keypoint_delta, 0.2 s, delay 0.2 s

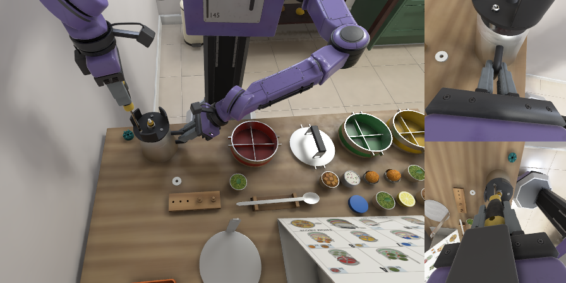R -198 387 347, 1 100 0, -33 1 94, 33. L -84 612 374, -76 64 -9, -12 0 99, 14. Base. Camera 674, 1 87 50, 100 -1 0

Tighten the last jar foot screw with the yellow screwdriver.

R501495499503500514493500488 L500501500502499487499499514
